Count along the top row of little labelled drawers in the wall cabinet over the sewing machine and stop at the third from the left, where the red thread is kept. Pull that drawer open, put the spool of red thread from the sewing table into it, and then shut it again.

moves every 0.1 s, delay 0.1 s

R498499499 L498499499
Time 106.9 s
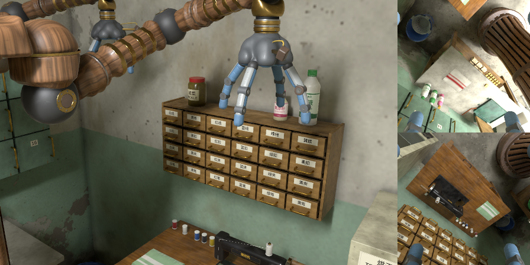C518 R538553466500600500419500558195t500390679i609500679m500609679r391500679e475507544 L412548613500600500581500442195t500610679i610500679m500390679r390500679e312500634

R498500499 L498501499
R498504499e499507502 L498504499e503507501
R499508499e499512502 L499508499e503511501
R499512499e499516501 L499512499e503516500
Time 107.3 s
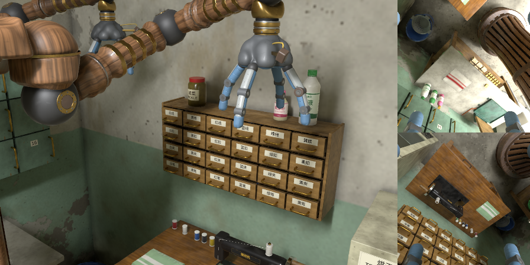C518 R538555466500600500419500558195t500390679i609500679m500609679r391500679e475508544 L412550613500600500581500442195t500610679i610500679m500390679r390500679e312501634

R499516499e499520501 L499517499e503519501
R498521499e499523502 L498521499e502522501
R498524499e499525503 L498524499e502524502
R498524499e500525503 L498524499e502525502
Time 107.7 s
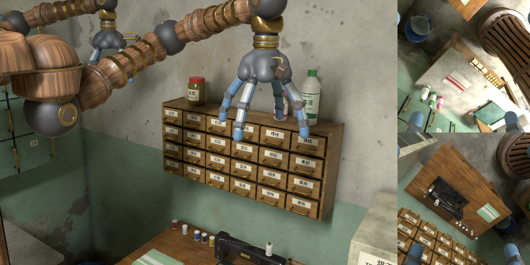C518 R538563466500600500419500558195t500390679i609500679m500609679r391500679e475515544 L412558613500600500581500442195t500610679i610500679m500390679r390500679e312509634

R498521499e500523502 L498521499e503523501
R498519499e499522501 L498519499e503522501
R498519499e499522501 L499518499e503522501
R499519499e499523502 L499519499e503522501
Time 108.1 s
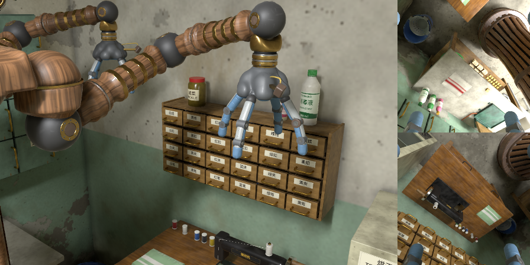C518 R538573466500600500419500558195t500390679i609500679m500609679r391500679e475525545 L412568613500600500581500442195t500610679i610500679m500390679r390500679e312518634

R499520499e500523502 L498520499e503522501
R499517499e499521501 L498518499e503521501
R498518499e499521501 L499518499e503521501
R498518499e499522502 L499518499e503521501
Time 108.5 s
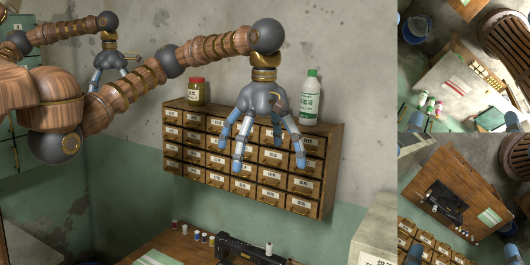C518 R538582466500600500419500558195t500390679i609500679m500609679r391500679e475534545 L412577613500600500581500442195t500610679i610500679m500390679r390500679e312527634

R498518499e499522502 L498518499e502521501
R499518499e499521501 L498518499e502521500
R499521499e499524502 L498521499e503523501
R498520499e499524502 L499520499e503523501
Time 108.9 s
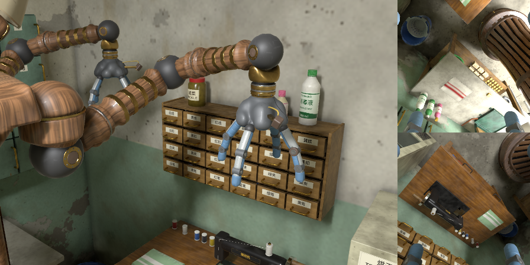C518 R538591466500600500419500558195t500390679i609500679m500609679r391500679e475542545 L412586613500600500581500442195t500610679i610500679m500390679r390500679e312536634

R498519500e499523502 L499520499e503522501
R499518500e499521501 L498518499e502521501
R499518499e500521501 L498518499e502521501
R498519498e500522501 L498519499e503521501
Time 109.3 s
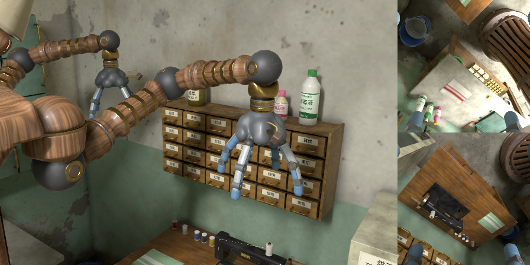C518 R538600466500600500419500558195t500390679i609500679m500609679r391500679e475552545 L412595613500600500581500442195t500610679i610500679m500390679r390500679e312545634

R498519499e499522501 L499519499e503521501
R499519499e499522501 L499519499e503522501
R499519499e499522501 L499520499e503522501
R498519499e499523502 L498520499e502522501
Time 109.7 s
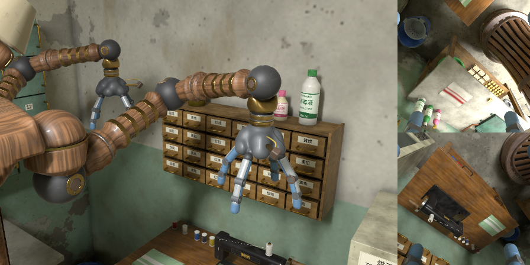C518 R538609466500600500419500558195t500390679i609500679m500609679r391500679e475560545 L412604613500600500581500442195t500610679i610500679m500390679r390500679e312554634

R498519499e499522502 L498518499e502522501
R498518499e499521501 L498517499e503521501
R499514499e499520501 L499515499e503519500
R499510499e499517500 L499511499e503516499
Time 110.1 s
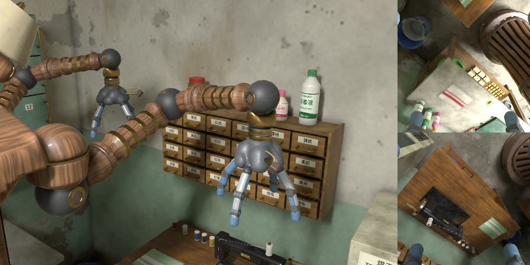C518 R538617466500600500419500558195t500390679i609500679m500609679r391500679e475569545 L412612613500600500581500442195t500610679i610500679m500390679r390500679e312562634

R499506499e499511501 L499506499e503511500
L498502499
hold
hold
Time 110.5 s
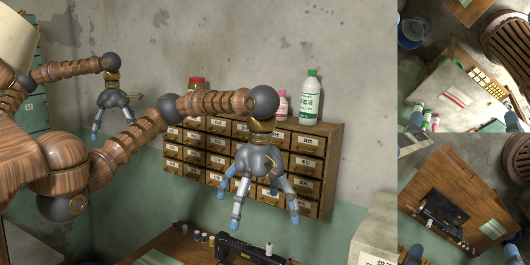C518 R538619466500600500419500558195t500390679i609500679m500609679r391500679e475573544 L412614613500600500581500442195t500610679i610500679m500390679r390500679e312566634

hold
R498500501 L499501500t500499500i499500500r501500500
R496499508502501499500t500506500i494500500m500494500r506500500 L502508501501501500500t500494500i494500500m500506500r506500500
R494498516505503499500t500512500i489500500m500489500r511500500 L504517503502502499500t500488500i488500500m500512500r512500500
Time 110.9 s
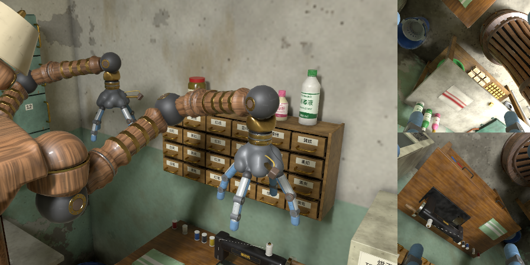C518 R538619467500600500419500559195t500391679i609500679m500609679r391500679e475573544 L412615613500600500581500442195t500609679i609500679m500391679r391500679e312567634

R490496528507505498500t500511500i489500500m500489500r511500500 L508528506503504499500t500489500i489500500m500511500r512500500
R487495538510506497500t500508500i489500500m500489500r511500500 L511538509504506499500t500492500i489500500m500511500r511500500
R485494545512507497500t500506500i489500500m500489500r511500500 L512545510506507498500t500495500i489500500m500511500r511500500
R484494548513507498500t500505500i489500500m500489500r511500500 L513548511506506498500t500495500i489500500m500511500r511500500
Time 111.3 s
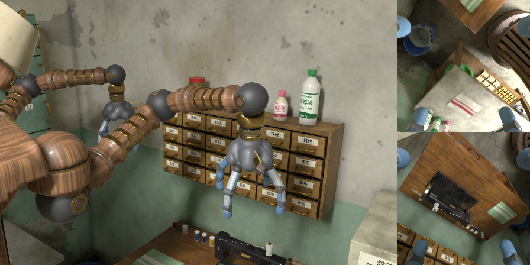C518 R534618481504599513424495565171t500404679i595500679m500594679r406500679e467571549 L417629617501600505577502436170t500596679i594500679m500405679r406500679e315572636

R484493548513507498500t500506500i489500500m500489500r511500500 L514548510506507498500t500494500i489500500m500511500r511500500
R485493548513507497500t500507500i489500500m500489500r511500500e460489514 L515548510506507497500t500493500i489500500m500511500r511500500
R485494548513508497500t500508500i489500500m500489500r511500500e454483511 L515548510506507497500t500492500i489500500m500511500r511500500
R484494548513508497500t500508500i489500500m500489500r511500500e455489511 L514548510506507498500t500491500i489500500m500511500r512500500
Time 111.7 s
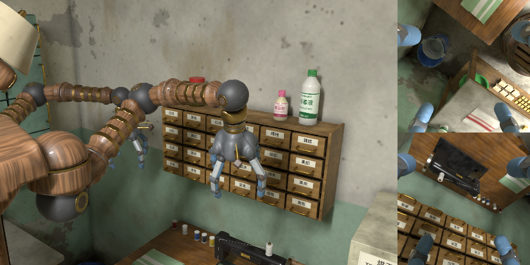C518 R528615504511595530431485571149t500413679i581500679m500581679r419500679e452567555 L424651623504599513570507429148t500588679i580500679m500419679r420500679e320582639

R484494548513507497500t500509500i489500500m500489500r511500500 L514549511506507498500t500491500i488500500m500512500r512500500
R485495549513507497500t500509500i489500500m500489500r511500500 L515549511506507497500t500491500i488500500m500512500r512500500
R486495549513507497500t500509500i488500500m500488500r512500500 L516549511506507497500t500491500i488500500m500512500r512500500
R486494548513507497500t500509500i488500500m500488500r512500500 L516549510507507498500t500491500i488500500m500512500r512500500
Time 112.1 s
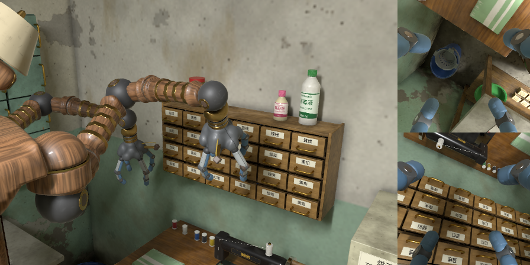C518 R522613527519587546439474575124t500424679i567500679m500567679r433500679e432564560 L431673628508598521562511423123t500576679i566500679m500433679r434500679e325593641

R485494548513508497500t500510500i488500500m500488500r512500500 L515548510507507498500t500490500i488500500m500512500r512500500
R485495548514508497500t500511500i487500500m500487500r513500500 L515548511506507497500t500488500i488500500m500513500r512500500
R485495548513507497500t500512500i487500500m500487500r513500500 L515548512506507497500t500488500i487500500m500513500r513500500
R485495548513507497500t500512500i487500500m500487500r513500500e453519506 L515547515506507498500t500488500i487500500m500513500r513500500
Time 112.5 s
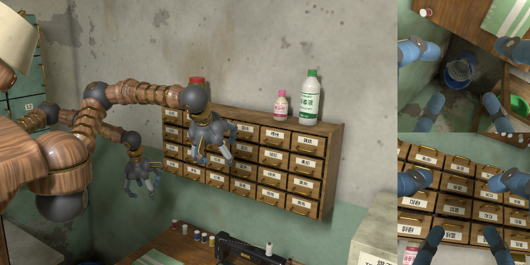C518 R515610550529575559447461576096t500437679i552500679m500552679r448500679e411567564 L438695634513595528554517418094t500563679i552500679m500448679r449500679e331603642

R485495548513508496500t500513500i487500500m500487500r513500500 L515543522506507498500t500487500i487500500m500513500r513500500
R486495548513508496500t500513499i487500499m500487499r513500499 L515540528507507497500t500487500i487500500m500513500r513500500
R485495548513507497500t500513499i487500499m500487499r513500499 L514538532507507497500t500487500i494500500m500506500r506500500
R485495548513507497500t500513500i494500500m500494500r506500500 L514537533506507498500t500487499i494500499m500506499r506500499
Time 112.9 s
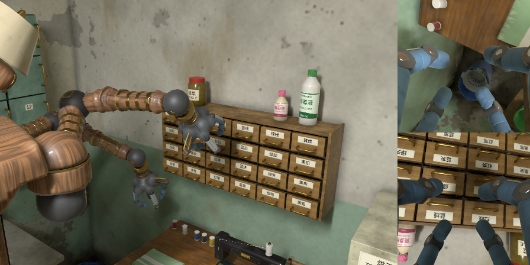C518 R509607572540562568454450573064t500453679i537500679m500537679r463500679e389576564 L445714645518592535546524414063t500546679i537500679m500464680r464500679e336614641

R487496549513508496500t500512500i495500500m500495500r505500500 L514536534506507498500t500490499i498500499m500502499r502500499
R489497548513508496500t500511500 L514536535506507497500t500494497i486500495m500514495r514500495
R496501544510506497500t500506497i487500495m500487495r513500495 L514536535507507497500t500499500i498500500m500502500r502500500
R504506539507504498500t500501500i499500500m500499500r501500500 L514536534507507498500t500500501i499500500m500501500r501500500
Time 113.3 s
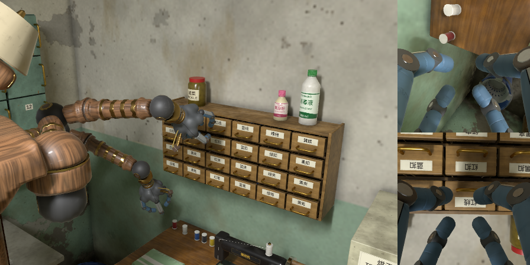C518 R504605595550547573459438567042t500468679i530500679m500530679r470500679e369586561 L451731660524588540537530412043t500534677i528500677m500472677r472500677e339624640

R510509527t500504499i495500498m500495498r505500498 L514536534506507498500t500489496i487500494m500513494r512500494
R511508515t500512495i486500493m500486493r514500493 L515536534506507498500t500500501i502500501m500498501r497500501
R507504505t500501501i504500502m500504502r496500502 L513533532506506498500t500499500i500500501m500500501r499500500
R502501499i508500503m500508503r492500503 L511529528506506498500t500503503i509500504m500491504r491500504
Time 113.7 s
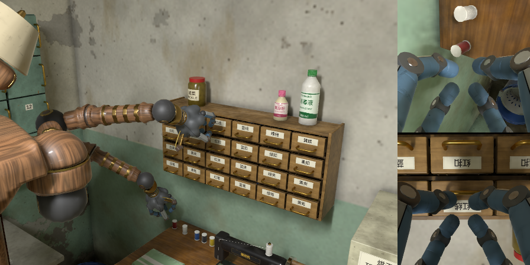C518 R507608606553543573461436566022t500477675i519500674m500519674r481500674e367593562 L458747676530584545529537411036t500531677i525500676m500475676r475500676e345635636

L507521521505505498500
L505513514503503498500m500496501
L502506507
hold
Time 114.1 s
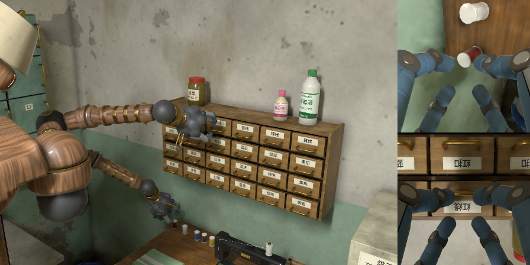C518 R507608606553543573460436566039t500471679i530500678m500530678r470500678e367593562 L461756684534582547524541412043t500532679i531500679m500469679r469500679e350643633

L500498500
hold
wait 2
R500499497 L500498498
R501499496 L500498497
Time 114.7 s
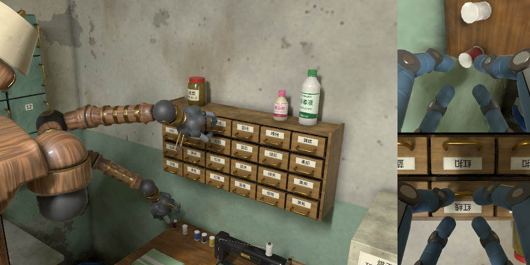C518 R507608606553543573460436566040t500471679i530500679m500530679r470500679e367593562 L461756685534581547524541412043t500532679i531500679m500468679r469500679e350643632

hold
hold
R500499498
hold
R501500500 L500501501
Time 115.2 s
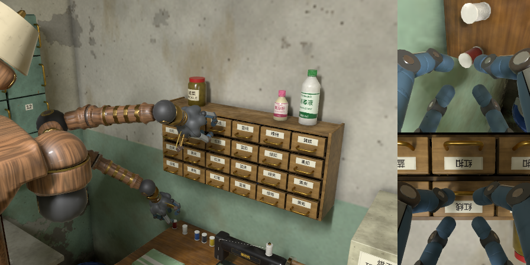C518 R507608606553543573460436566040t500471679i530500679m500530679r470500679e367593562 L461756685534581547524541412043t500532679i531500679m500468679r469500679e350643633

R505503504 L503507505499500501500
R509506509 L506513508497500502500
R514509513 L508518510496500503500
R515510514 L507518510496500503500
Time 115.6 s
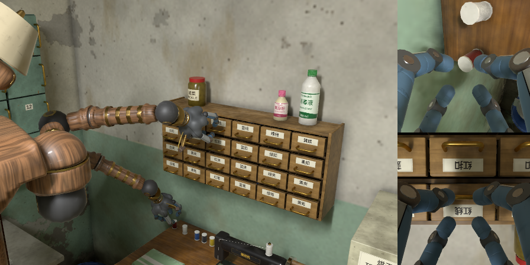C518 R510610609553543573460436566040t500471679i530500679m500530679r470500679e369594563 L463761688532583545523539411043t500532679i531500679m500468679r469500679e354645630

R511509513 L506515507497500503500
R508505510 L503513504497500503500
R506504507 L501510502497500502500
R504503504 L500508500497500502500
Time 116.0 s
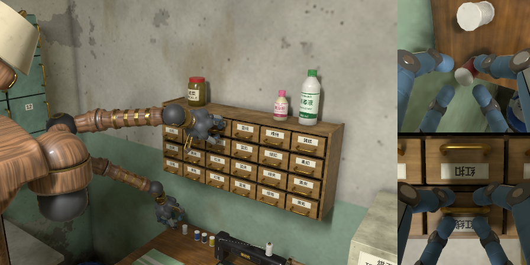C518 R515614616553543573460436566040t500471679i530500679m500530679r470500679e374597565 L465768691529587539522534409044t500532679i531500679m500468679r469500679e363652623

hold
R501500499 L499500497
hold
R500499498
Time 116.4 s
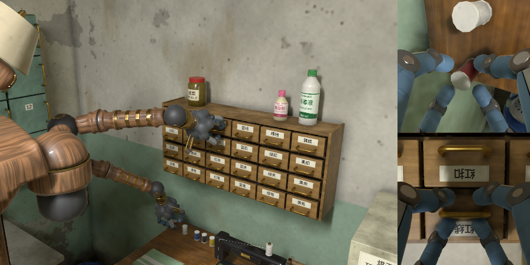C518 R516615617553543573460436566040t500471679i530500679m500530679r470500679e375598566 L465770692527589537521532408044t500532679i531500679m500468679r469500679e367655620

hold
Rt500505500i496500500m500496500r504500500 Lt500494500i495500500m500505500r504500500
Rt500511500i490500500m500490500r510500500 Lt500489500i490500500m500510500r510500500
Rt500512500i489500500m500489500r511500500 Lt500487500i488500500m500512500r512500500
Rt500512500i488500500m500488500r512500500 Lt500494500i495500500m500506500r507500500
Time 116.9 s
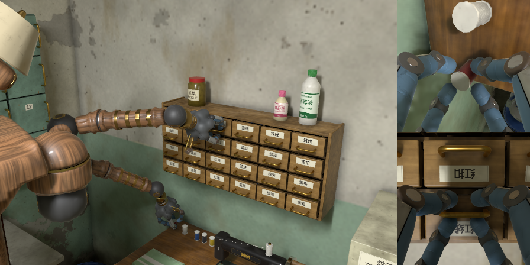C518 R516615617553543573460436566027t500478679i524500679m500524679r476500679e375598566 L465770692527589538521533408030t500524679i525500679m500474679r474500679e367655620

Rt500506500i495500500m500495500r505500500 Lm500502499r501500499
Rt500504500i494500500m500494500r506500500 Lt500490494i484500491m500516491r515500492
Rt500504498i495500497m500495497r505500497 Lt500479487i470500481m500530481r529500482
Rt500510494i487500492m500486492r514500492 Lt500472481i461500472m500540472r539500472
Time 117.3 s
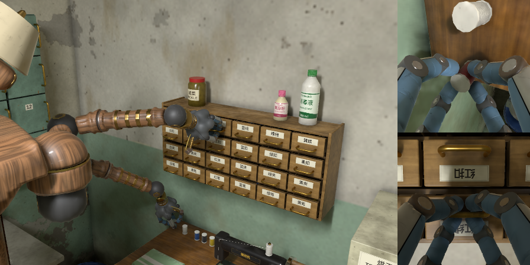C518 R516615617553543573460436566011t500486680i516500679m500517680r483500680e375598566 L465770692527589538521533408023t500520679i521500678m500478679r478500679e367655620

Rt500513491i482500488m500481487r519499487 Lt500472481i462499472m500539472r538501472
Rt500513492m501482489r518498489 Lm499538472
R498497494t500515490i479500486m500479485r522499485 L498494497502500499500
R494497488t500521485i471499478m499472478r529501478e497504500 L497487495504500498500i463498473r537502472
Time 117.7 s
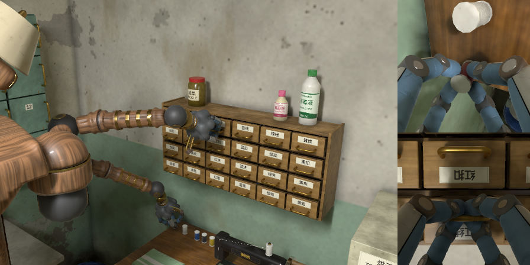C518 R516616617553543573460436566000t500491676i510501675m501509675r490499675e375598566 L465770692527588538521533408020t500519678i520501677m501479677r480499678e367655620

R489496482t500495503i507498504m498508505r494501505e494506499 L494480491504500497500
R484496477t500499500i500498500m498502501r499502501e490503497 L490475484504500496500
R482497474t500510494i486498491m498488492r513501491e489501496 L485473478505500496500
R481498472t500522485i471500479m500471479r529500478e487499495 L481473473504500497500i463497473m497538473r537503472
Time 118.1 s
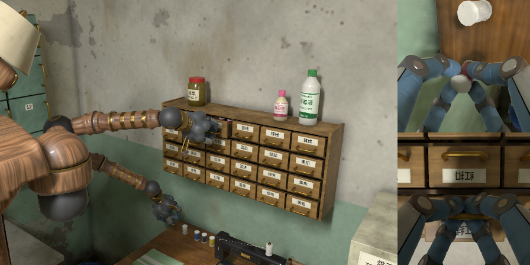C518 R511615610553543573460436566005t500487678i512500677m501512676r488500677e371599565 L462762688532584544523538410020t500519678i520501677m501479677r480499678e357646629

R481498471 L479475470503500498500
R481497471m498476482 L476480467502500499500
R482497473r524502482 L475485464
R486497478500500500500m497477483 L474488463
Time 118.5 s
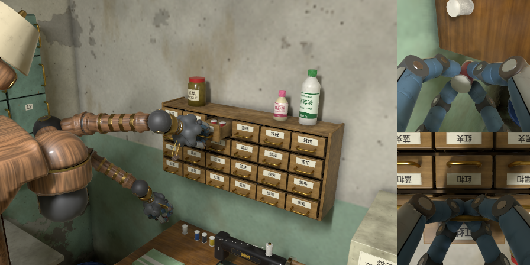C518 R503615599553542573460436566000t500490676i509501675m503507674r492498674e364598562 L453751675535581548524541412020t500519678i520501677m501479677r480499678e342638637

R491497484 L474489462
R496497490 L474489463
L475489464i463496474r538504472
R499497496 L476490466
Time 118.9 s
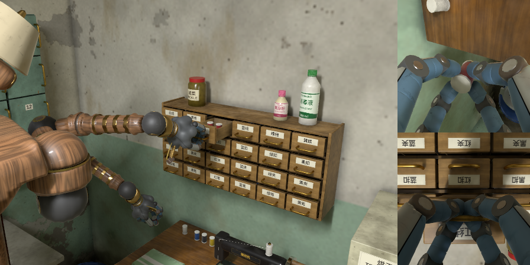C518 R500615594553542574460436566000t500490676i509501675m503507674r492498674e360598560 L441746659535581548524541412020t500519678i520501677m501479677r480499678e330635640

L478491469
L484494476
Rt500512492i484499489m497486491r515502490 L490496484
Rt500500499i499499499m498500500r500502500 L495498491
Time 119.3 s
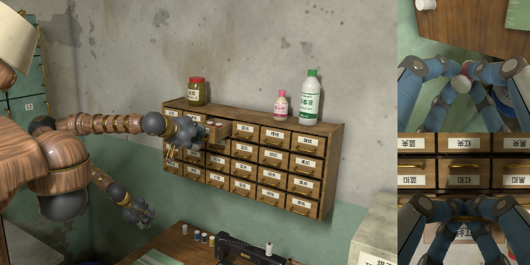C518 R500615594553542573460436566000t500490676i509501675m503507674r492498674e360598560 L433743647535581547524541412020t500519678i520501677m501479677r480499678e323634641

Rt500492502i509499503m498510504r490502504
Rt500488502i514499503m498516504r485502504
Rt500484501i520500502m498519503r483501502
Rt500487500i516500501m499513502r488500501
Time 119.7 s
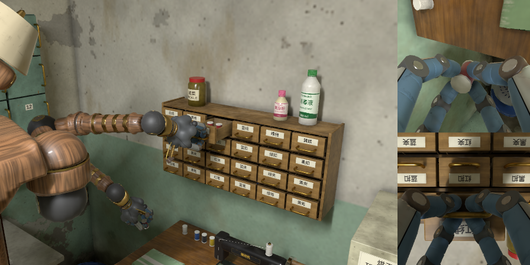C518 R499614594553542573460436566019t500480679i519500678m501518677r481500678e360597560 L432743646534581547524541412020t500519678i520501677m501479677r480499678e323634641

R501501499t500494500i508500501r493500501
Ri501500501m500504501r496500501
R500499498t500498500i501500500m500507501r493500501 Lt500472481i464495475m497537474r538505472
R496497493m500508502r492500502
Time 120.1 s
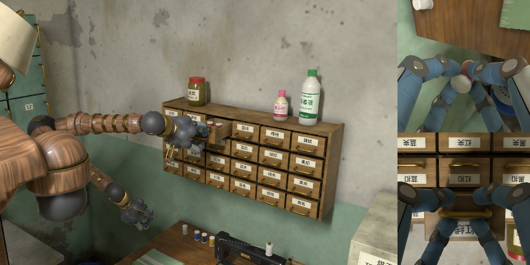C518 R499615593553542573460436566036t500471679i530500679m500526678r474500678e360597560 L432743646534581547524541412020t500519678i520501677m501479677r480499678e323634641

R492493487t500498500i502500500m500508502r492500502
R487489480m500502500r498500500
R485488476m500499500r501500500
R487490479
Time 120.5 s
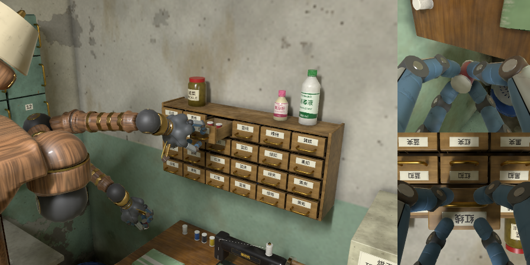C518 R495611588553542573460436566045t500468679i532500679m500533679r467500679e357595558 L432743646534581547524541412020t500519678i520500677m500479677r480500678e323634641

R491493485
R497496492
hold
R501500499
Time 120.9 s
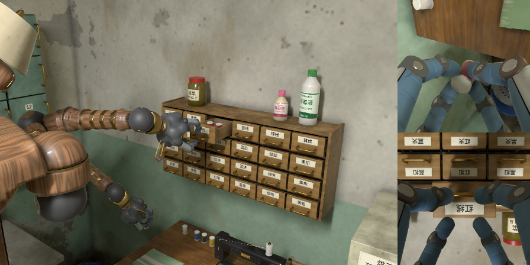C518 R491609583553542573460436566044t500468679i532500679m500532679r468500679e354593556 L432743646534581547524541412020t500519678i520500677m500479677r480500678e323634641

hold
hold
R500494498e501498501 L500494499e498500499
R500488498e501491501 L500487499e498493499
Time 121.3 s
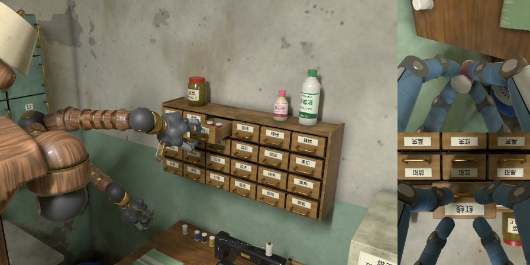C518 R491609583553543573460436566044t500468679i532500679m500532679r468500679e354593556 L432743646534581547524541412020t500519678i520500677m500479677r480500678e323634641

R500481498e501483501 L500481498e500483500
R500476497e501479501 L500476498e501478500
R500473497e502477501 L500473498e500476501
R501475498e502478501 L500474499r538505471e500477500
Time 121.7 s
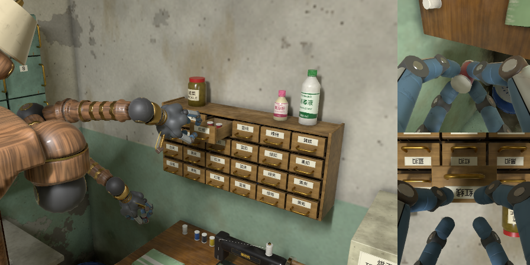C518 R491600583553542573460436566044t500468679i532500679m500532679r468500679e354585556 L432734646534581547524541412020t500519678i520500677m500479677r480500678e322627641

R501477498e501479501 L500476499e501478500
R500479498e501481501 L500479499e501480500
R500479498e501482501 L500479498e501480500
R500481498e501483501 L500480498e501481500
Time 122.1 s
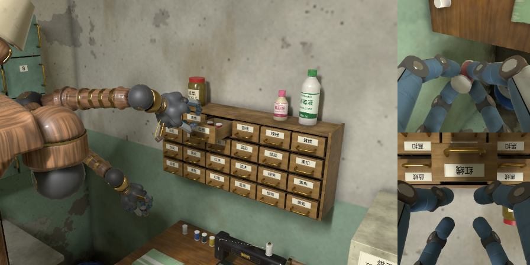C518 R491590583553543573460436566044t500468679i532500679m500532679r468500679e354575555 L432724646534581547524541412020t500519678i520500677m500479677r480500678e322617641

R500482498e501483501 L501481499e501482500
R500481498e501483501 L501481499e501482500
R501481498e502483502 L500481498e501483500
R501486497e502486502 L500486498e501486499
